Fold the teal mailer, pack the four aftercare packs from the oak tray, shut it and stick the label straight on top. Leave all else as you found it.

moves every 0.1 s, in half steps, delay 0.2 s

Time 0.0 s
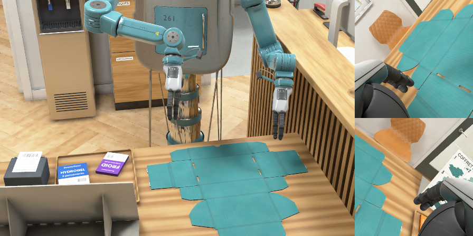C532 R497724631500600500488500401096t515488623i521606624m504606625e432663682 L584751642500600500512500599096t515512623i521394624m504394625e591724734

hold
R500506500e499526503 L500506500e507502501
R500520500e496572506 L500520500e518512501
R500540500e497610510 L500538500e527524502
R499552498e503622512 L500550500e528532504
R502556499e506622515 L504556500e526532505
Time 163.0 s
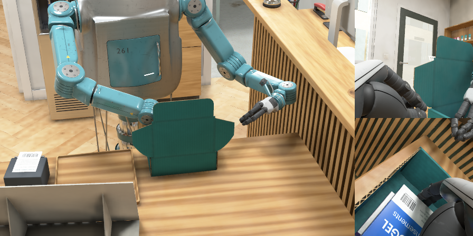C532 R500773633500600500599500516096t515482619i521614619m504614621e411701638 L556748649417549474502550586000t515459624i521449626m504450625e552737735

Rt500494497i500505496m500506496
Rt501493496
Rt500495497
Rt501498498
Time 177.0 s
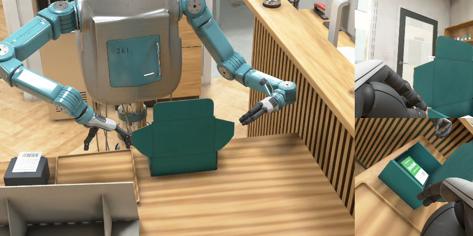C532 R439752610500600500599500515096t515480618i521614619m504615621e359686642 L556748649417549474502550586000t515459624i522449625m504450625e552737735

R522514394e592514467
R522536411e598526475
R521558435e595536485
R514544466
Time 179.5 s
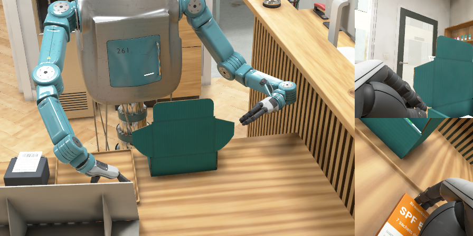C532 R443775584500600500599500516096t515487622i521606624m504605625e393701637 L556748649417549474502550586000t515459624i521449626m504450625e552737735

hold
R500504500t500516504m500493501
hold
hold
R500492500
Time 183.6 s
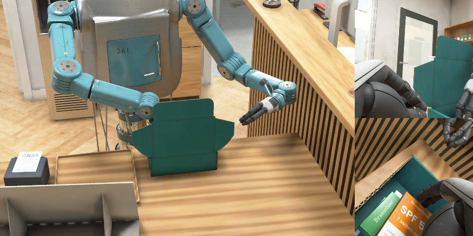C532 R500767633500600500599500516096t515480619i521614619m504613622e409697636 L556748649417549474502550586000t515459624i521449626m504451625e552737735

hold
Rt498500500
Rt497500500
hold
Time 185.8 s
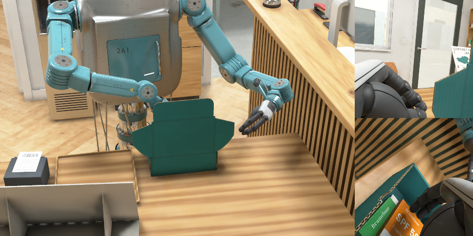C532 R499761636504597475599500515067t515503625i521586625m504586625e406691634 L553742622423557470488534593000t515459624i521449625m504451625e553733720

R500502506487500499500t500499500i500499500m500499500 L487500441514486497500
R499502507486500497500t500502500 L467498451511486495500
R499500507486500497500t500505500i500497500m500499500 L449498471511488495500
R499502507486500497500t500500499i500501500m500501500 L441498487512488497500
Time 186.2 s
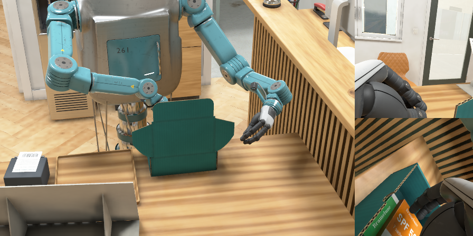C532 R499761637506593464599500515064t515506625i521584625m504585625e405694635 L550742609428561468479525595000t515459624i521449625m504451625e553730712

R500508504t500500499i501500500m499500500 L458500498
R501516502t500499500i500502500m500501500 L485500500502496499500
R500520500
R500518500
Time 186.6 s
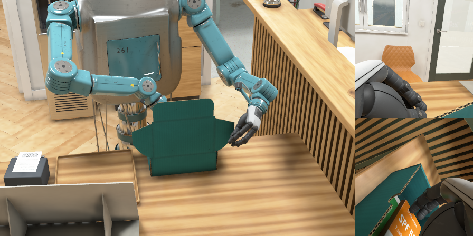C532 R499763638507591458599500515062t515508624i521584625m504585625e405697636 L542742608431564467474520594000t515459624i521449625m504451625e550733713

R497516499
Ri501502500 L500500500
hold
Ri502503501 Li500502499
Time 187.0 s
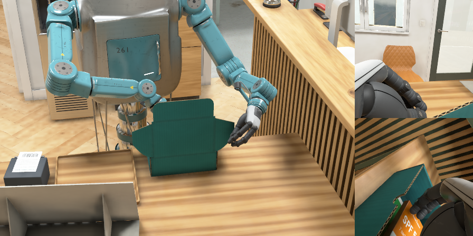C532 R499764638508591458599498516061t515508625i520583625m504585625e405698636 L542742608431564467474520594000t515459624i521449625m504451625e550733714

Rt500501500 L502500504
Ri503504501 L503502524
Ri503504500 L505504550496498500500e496522549
L503504561493496499500
Ri503504500 L498504564488494498500
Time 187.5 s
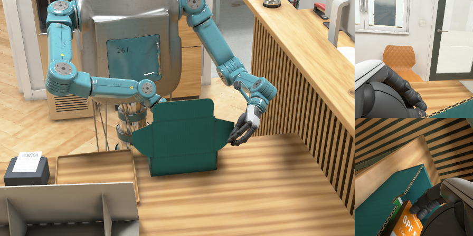C532 R499763638509591459599498516061t515508625i520584626m504585625e404698636 L542742611431564467474521594000t515459624i522449625m504451625e550735719

Ri503505500 L490506560486494497500
Ri503505500 L481508560484496493500
L467508552481496490500
Rt501500499 L455508544477494490500
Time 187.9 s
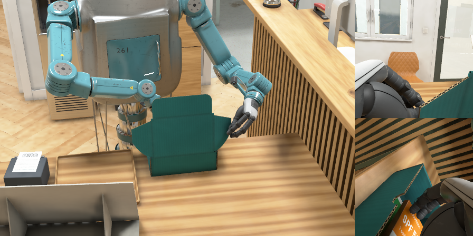C532 R499763638509591459599498516061t515508625i521584625m504585625e404698636 L541743625434562458470530591000t515458624i522448625m504450625e546740735

L446508533474494489500
Ri503505501 L441508520473498487500
Rt501500500 L439504499475502486500t502488495i499510496m501504498
L442502478475504486500t501493498i499507498m501502499
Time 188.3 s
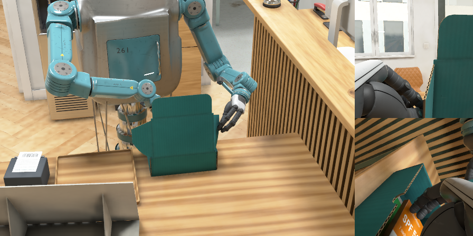C532 R499763638509591458599498516061t515508624i521585625m504585625e404698636 L532744633442559445470548583000t515458624i522447626m504450625e535745748

Rt501500501i503505500 L448500463478504487500t500499499i499502499m500501499
Ri503505500 L457502453478506487500e477510460
L467506446477508486500m500501500
Ri503505500 L476508447477508486500i500501500e497502450
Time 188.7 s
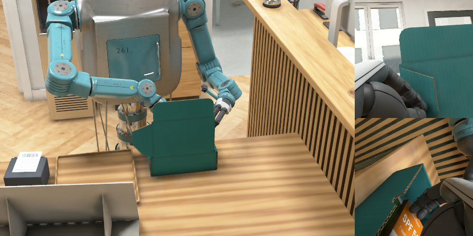C532 R499763638509591458599498516061t515509624i521585626m504585625e404698636 L520744628446554436478564573000t514458624i521449625m504451625e529747744

L488506466485506489500e504498466
L498504486m500499500
Rt500499500 Li500502499
hold
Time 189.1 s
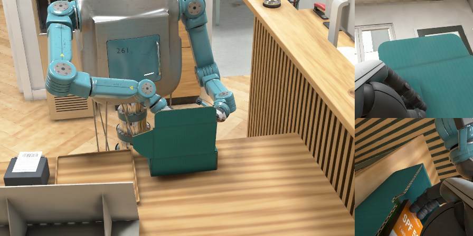C532 R499763638509591458599498516061t515509624i521586626m504585625e404698636 L516745619447550431487575565000t515459624i521449625m505452624e528747737

Ri503504500
hold
L501502502
Rt500499500 L495500519
Ri502503500 L492500538
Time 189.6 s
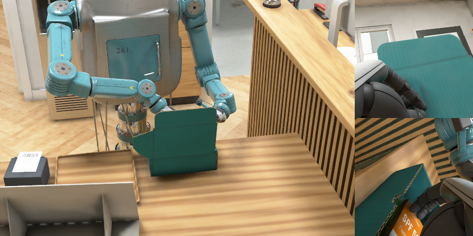C532 R499763638509591458599498516062t515509624i521586625m504585625e404698636 L516745619447550431487575565000t515459624i521449625m504452624e528747737

L489502548
R496508502t500502500i501499500m500497500 L489502548499502498500
R486476508502502504500t500505500i500495500m500495500 L495500536499508487500t500503500i500497501m500495501
R474444515504502498500m500495500e471466486 L503498524498514475500t500512501i501487501m500485502
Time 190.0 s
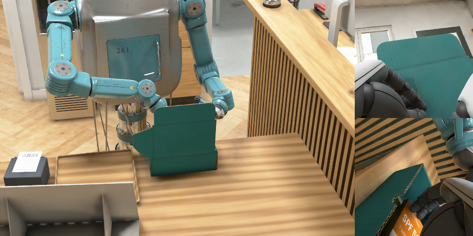C532 R499763638509591458599498516062t515508624i521586625m504585625e404698636 L514745628447550431487575565000t515459623i521449625m504451624e527747746

R467436509509506485500t500504500i499495500m500495500e446476489 L506498521498518468500t500518501i500484501m500482501
R464456502516510476500t500504500i500495500m500496500 L506498519497518467500i500484499
R460472497518512471500t500505500m500498500 L506498519499518466500t501508500i499491499m500487499
R457476496518512471500t501517498i500489499m500495499 L508500519499518466500m500490499
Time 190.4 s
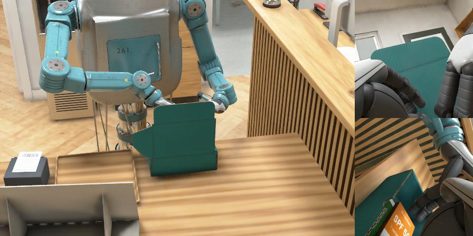C532 R494753640513592463599491512052t515513624i521581625m504579625e394695635 L515745634451559436508576564020t515472624i522436626m504436626e535744749

R457480494520512470500t500501500i500499500m500499500 L508502519497518467500
R456484492520512468500 L509504516497518467500
R453486491518512469500m500502500 L509506516497518467500
R453486491518512471500 L510510515497518467500m500503501
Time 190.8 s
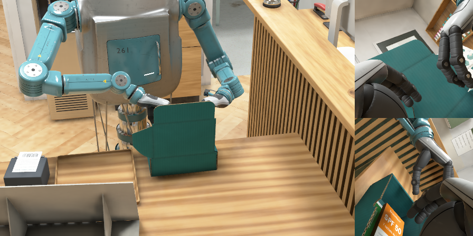C532 R486748640531592474595468500038t516522624i521574625m504576625e375702640 L517746638459569440535572560034t515476624i521430625m504425624e544741749

R454484493520512470500 L512512513499516466500m500504501
R455484490520512470500 L512512513499516466500
R457484485518512469500 L509512511497518467500m500502500
R462482481518512469500 L511512511497518467500
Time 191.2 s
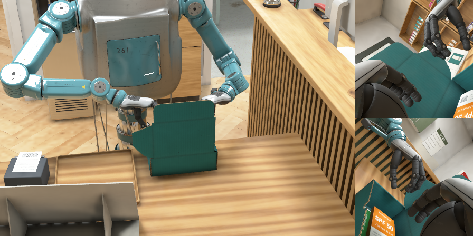C532 R476744638549586483585449486046t515516625i521577625m504577625e359707650 L520748641470577444559561553033t515477624i521430625m504428625e551737749

R469480476518512471500 L512514508498518468500
R473478472518512471500 L510516509500518468500
R478478468518512469500 L509518505499516466500
R482478466518512469500 L508518503497516467500
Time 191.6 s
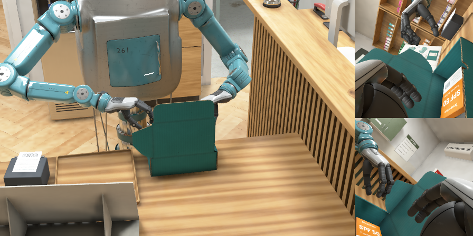C532 R469740634565575489570435471046t515516624i521577625m504577625e350712661 L522751643482582445579545542032t515477624i521430625m504429625e558733747

R488476464518512471500 L509518501497518467500
R491476463520512470500 L508520499497518467500
R494478464520512468500 L505520496499518466500
R492478464518514469500 L503524492500516468500
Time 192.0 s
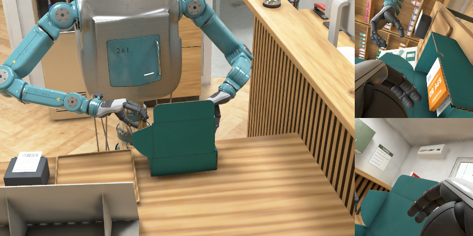C532 R466734627580560492551426456046t515516624i521577625m504577625e349718668 L525755644497583445592524530032t515477624i521430625m504429625e561730744

R494476464518514469500 L504538479498512475500
R498476464518512471500 L504550468498508484500t500498500i500502500m500503500
R507478465518512471500 L504546468499504492500t500496500i500504500m500505500
R516480465517512472500 L504534477t500496500m500505500
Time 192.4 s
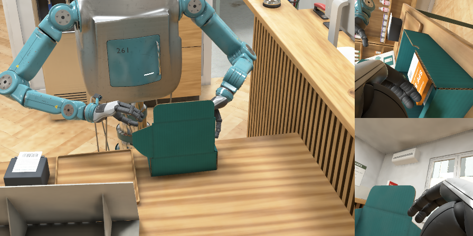C532 R465728619591541491529424442046t515516624i521577625m504577625e354726673 L526762640508582444598504520032t515477624i521430625m504429625e561730737

R538482465513510478500 Lt500496500i500504500m500505500
R557480466507506486500 L501504497t500496500i500504500m500505500
R543486478504504494500 Lt500496500i500504500m500505500
R517496493 Lt500496500i500504500m500505500
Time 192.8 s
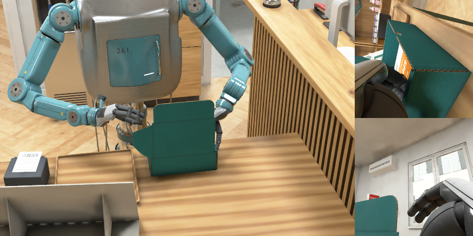C532 R471723611596525488511427433046t515516624i521577625m504577625e366734673 L527768636509582443598502519022t516472624i521434625m504435625e560731735

Lt499496500i500504500m500505500
Lt499496500i500504500m500505500
Lt500501500i500504500m500505500
Li500505500m500505500
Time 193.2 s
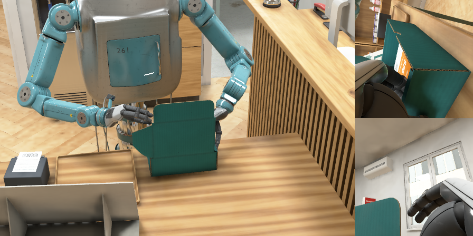C532 R475722610596524488509428431046t515516624i521577625m504577625e369735673 L527768636509582443598502519013t515468625i521439625m504442626e560731735

Li500505500m500501500
Li500505500
Li500505500
Lt500493498i500503498m500504498
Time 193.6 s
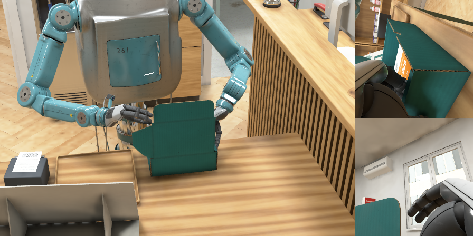C532 R475722610596524487509428432046t515516624i521577625m504577625e369735673 L527768636509582443598502519009t515469624i521445625m504445626e560731735

Lt502481494i499510495m500508497
Lt503470488i498517491m500511495
Lt503470487i498518491m500511495
Lt503470487i496518491m501511494
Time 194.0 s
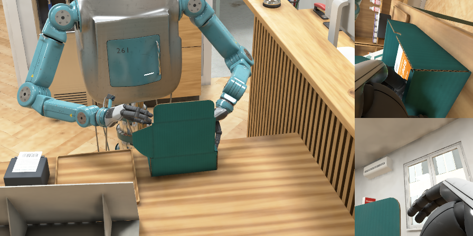C532 R475722610596524487509428431046t515516624i521577625m504577625e369735673 L527768636509582443598502519005t515467624i521447625m504446625e560731735

hold
hold
hold
R521500498504500498500 L500504500
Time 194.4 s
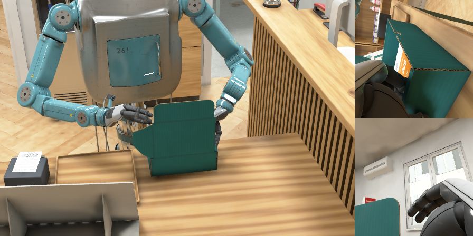C532 R475722610596524487509428432046t515516624i521577625m504577625e369735673 L527768636509582443598502519004t516466624i523448624m505447625e560731735

R544500497506500500500 L500510500
R555500502
R550500506498500501500
R531502507484500498500 L500510500
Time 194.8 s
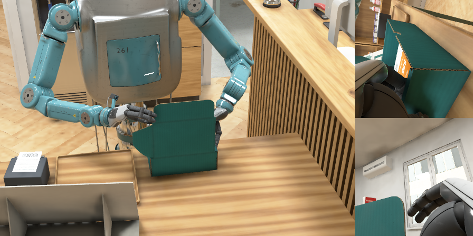C532 R481722610596524488509430430046t515516624i521577625m504577625e376737672 L527768636509581443598502519003t515466624i523448624m505447625e559731735

R511502506470500495500
R500502506465500493500 Lt504470486i496518491m500511494
R498502505463500493500
R498502505462498498500e507500497
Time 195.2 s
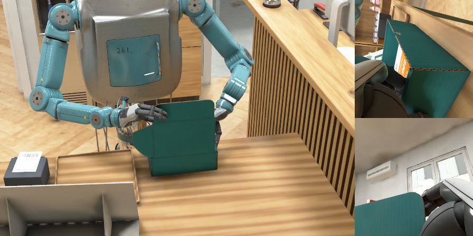C532 R486722611597520485507420441046t515516624i521577625m504577625e380738672 L527768636509581443598502519003t515466624i523448624m505447625e559731735

R498502505463496500500 L500508500
R496500506465496504500t499500500
R496500506464496506500
R494500507462494507500
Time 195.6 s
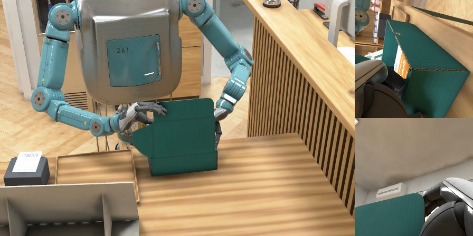C532 R485722612597514482507407465046t517516625i521577625m504577625e381738670 L527768637509581443598502519003t515466624i521448625m504447625e559731735

R494500507462494507500t495501499
R494500507463496509500t493501499
R494500507462496507500t491501499
R494498507460496508500t489501499
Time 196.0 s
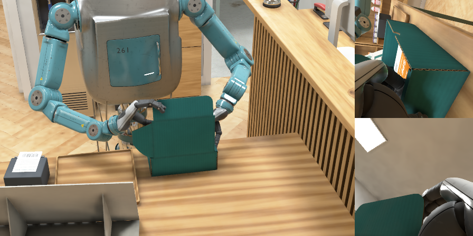C532 R485722615597514482512401491047t521516624i521577625m504577625e380735666 L527768637509581443598502519003t515466624i521448625m504447625e559731735

R494500507460496508500t488502499
R494500507460496508500t487502499i501501500
R494502507461498509500t487502500
R494502507461498509500t487501500
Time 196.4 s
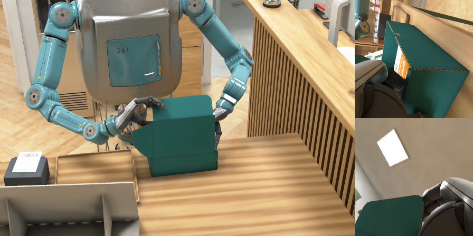C532 R483722617597514482517403519046t520516624i520577625m504577625e379732662 L527768637509581443598502519003t515466623i521448625m504447625e559731735

R494502507461498509500t487500499
R496502506459498510500t488499499
R496504506459498510500t489498499i502500500
R496506506461498509500t491496499
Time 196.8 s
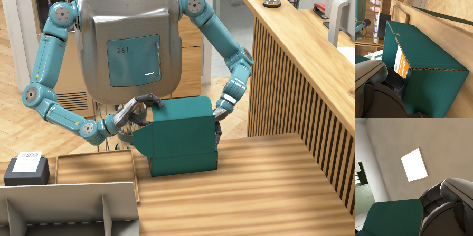C532 R482723619597515480523413544043t514519624i521578625m504577625e376728659 L527768637509581443598502519003t515466623i521448625m504447625e559731735

R496508506461498511500
R494508507461498511500t492494500 Lt506470487i498518491m500512494
R494510507462496513500t494493500
R496520506468498517500t495493500
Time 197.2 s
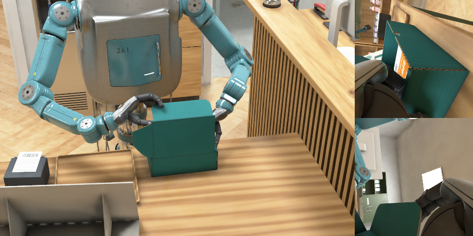C532 R482724621596517478528431567042t512520624i521577625m504577625e374725656 L527768637509581443598502519003t515466623i521448625m504447625e559731735

R497528503475502519500t497492500 L500508500
R497534499498508516500
R497536493520512513500t501491501
R498534490532516509500t502492501
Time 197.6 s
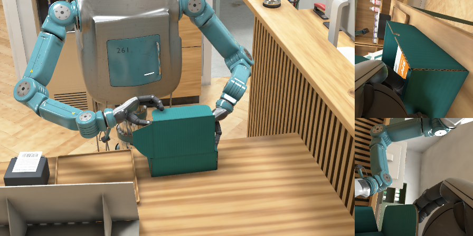C532 R481728622594523474534449579044t509519624i521578625m504577625e371722655 L527768637509581443598502519003t515466624i521448625m502447625e559731735

R500530489534518504500t503493501i501498500 Lm503513493
R501526487535518501500t503494500
R503522486536516498500t503499500i500499500
R503520486535518496500t503509499i499496500m500499500
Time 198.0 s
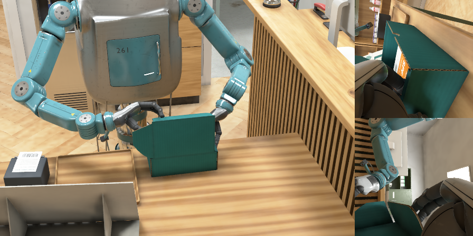C532 R480734621589533470545435561051t512513625i522580625m504577625e370725658 L527768637509581443598502519003t514466624i521448625m501447625e559731735

R503520486535518496500t502511499i499495500m500498500
R503520486535518496500
R505520485535518495500
R503514490523512497500t500496501i500501500
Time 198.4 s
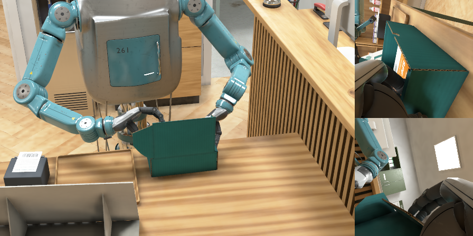C532 R481737618587538469548421538045t515519624i521577626m504581625e370728662 L527768637509581443598502519003t514466624i521448625m501447625e559731735

Ri500501500
Rm500493499
Rt500498500m500492499 Lt506469486m504514492
R498506501
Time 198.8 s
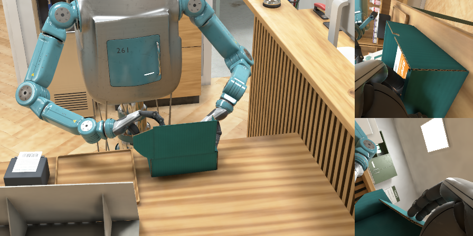C532 R481739617586540468548416525047t515517625i521577626m504582626e371730664 L527768637509581443598502519003t514466624i521448625m501447625e559731735

R489502515503502501500m500491499
R475500529m500491499 Lt505470486m501513493
R465500531m500492499
R459506527m500494498
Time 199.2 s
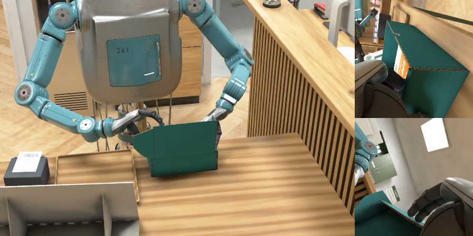C532 R479739620586540468549416524046t515516625i521577626m504577626e367730666 L527768637509581443598502519003t515466624i521448625m504447625e559731735

R454510521
R450512514504502500500t500503500i500497500m500497499
R446508494515502505500t500505500i500495500m500501501
R442508474527502508500t500505500i500495500m500503501
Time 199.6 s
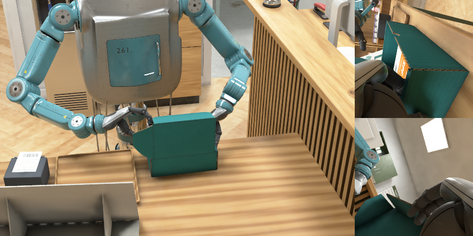C532 R469740625585541468549416523042t515517625i521576626m504572624e358729672 L527768637509581443598502519003t514466624i521448625m502447625e559731735

R439506460534502510500t500505500i500495500
R441506455536502509500t500505500i500494500 Lm503514492
R454504445536502509500t500505500i500495500
R472504436534504510500t500505500i500494500
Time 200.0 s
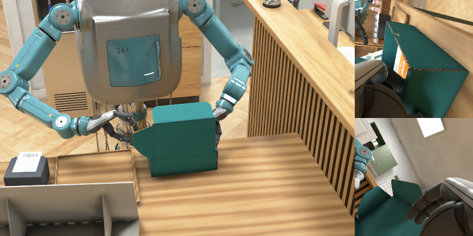C532 R456742618582553477555416503034t515523625i521569626m504575625e350720669 L527768637509581443598502519003t514466624i521448625m502447625e559731735

R492502428534504510500t500505500i500494500
R507500426534504510500t500505500i500494500
R515498425535502512500t500505500i500494500
R515498429532502511500t500504500i500494500
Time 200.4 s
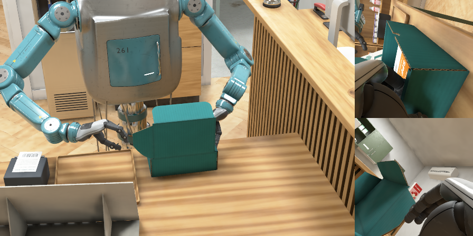C532 R453743604578562490560422481025t515529625i521562626m504575625e353713659 L527768637509581443598502519003t515466624i521448625m504447625e559731735

R510498455520502507500t500505500i500494500
R505500485t500505500i500494500
Rt500505500i500494500
Rt500505499
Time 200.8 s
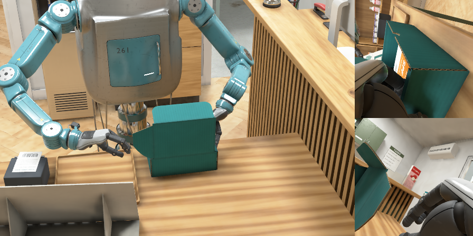C532 R455743595574567500564429469016t516534625i521555626m504575625e359708651 L527768637509581443598502519003t515466624i521448625m504447625e559731735

Rt500505500i500497499
Ri500498499
Rt500503500
Rt500502499i500498499m500499500
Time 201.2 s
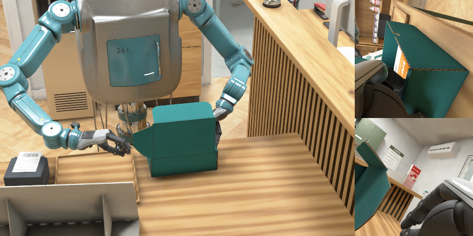C532 R455743595574567500564429469009t515539625i521551626m504575625e359708651 L527768637509581443598502519003t515466624i521448625m504447625e559731735

Rt501510496i499492497m500496499
Rt500503500i500499500m500498500
Rm500496500
Rm500497501
R504500500m500496500
R525500507m500496500
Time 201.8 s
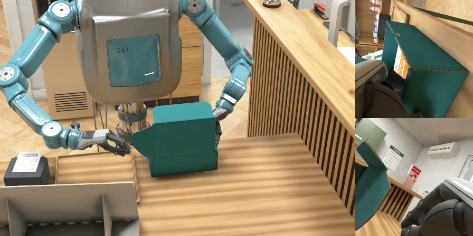C532 R455743595574567500564429469005t515541625i522552626m504570625e359708651 L527768637509581443598502519003t515466624i521448625m504447625e559731735

R546500514m500495500
R556500516m500496500
R551498518m500495500
R529500534m500495500
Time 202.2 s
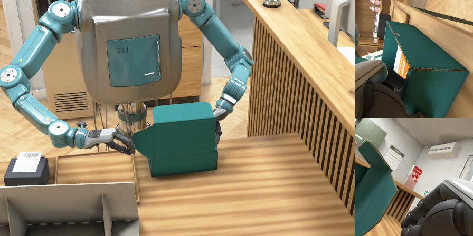C532 R463743598574567500564429469002t515541625i522552626m504565625e362709650 L527768637509581443598502519003t515466624i521448625m504447625e559731735

R506502547501500497500m500495500
R489502554500502496500m500495500
R488502555500504494500m500495500
R495506558500506494500m500495500
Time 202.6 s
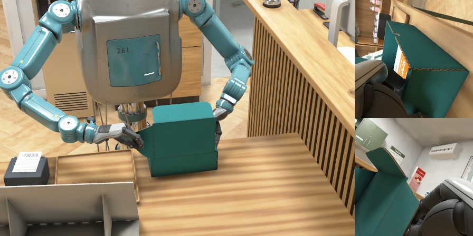C532 R466743607575566499562429468000t515542625i522552626m504559625e359712653 L527768637509581443598502519003t515466624i521448625m504447625e559731735

R506508558500508494500m500495500
R522508554500512496500m500495500 Lt505469486i498517492
R534506547500514496500t501506498i499495498m500499499
R545504538500514496500t502518493i498487495m500496498
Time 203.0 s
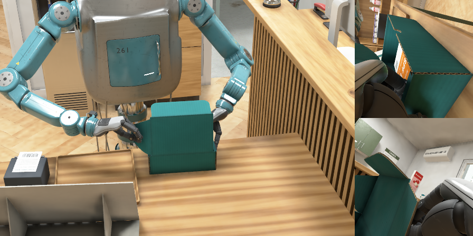C532 R467744618577563494557426465000t515542625i522552626m504553625e354718662 L527768637509581443598502519004t514467624i522449624m504447625e559731735

R552504526500514496500t504529486i498481490m500493495
R556502510501516493500t505531483i498478488m500491495
R558500494503520490500t506530484i498479489 Lt508467485i497513493
R555500482503522492500
